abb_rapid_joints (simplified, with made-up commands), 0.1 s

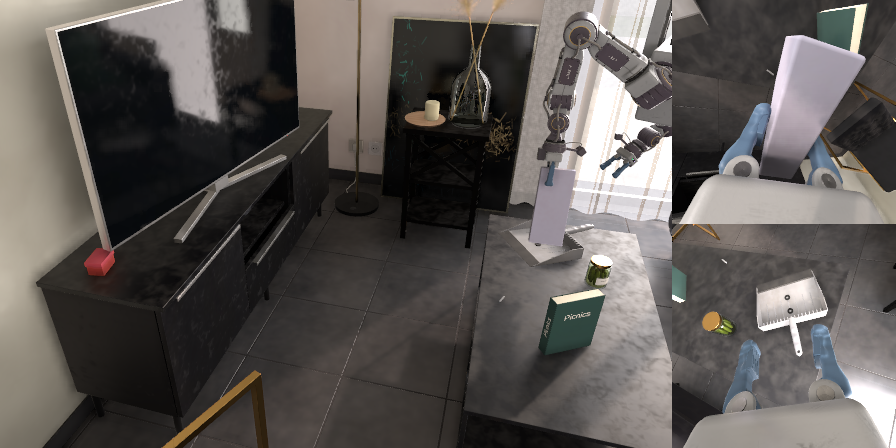R joints 132 134 -20 119 10 8 8, 157 -155 699, 46 58 -67, 78 -62 0, 58. L joints 131 17 -6 134 22 2 8, 235 341 835, -10 24 -96, -38 89 26, 29. Torso joints 462. Base. Camera -217 1998 1648, 53 -67 -52, -79 -61 -1
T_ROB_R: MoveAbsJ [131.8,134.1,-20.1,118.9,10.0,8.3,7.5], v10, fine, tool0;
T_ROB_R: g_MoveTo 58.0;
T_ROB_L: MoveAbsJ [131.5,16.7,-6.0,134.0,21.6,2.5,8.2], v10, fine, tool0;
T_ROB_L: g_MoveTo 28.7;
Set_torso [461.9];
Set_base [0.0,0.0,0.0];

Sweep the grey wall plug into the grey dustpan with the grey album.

T_ROB_R: MoveAbsJ [132.3,134.4,-20.4,118.5,10.1,8.3,7.5], v200, fine, tool0;
T_ROB_L: MoveAbsJ [131.3,16.6,-6.0,133.9,21.6,2.3,8.2], v200, fine, tool0;
T_ROB_L: g_MoveTo 0.0;
Set_torso [435.3];
